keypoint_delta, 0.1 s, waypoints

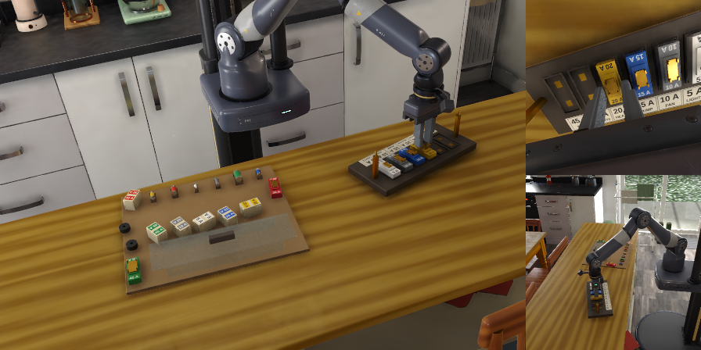R 334 760 1159, 0 100 -1, -83 -1 -55, 23. Base. Camera 823, -5 58 81, 100 9 0

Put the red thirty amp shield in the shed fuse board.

R457480490501500499501500499 B501500500
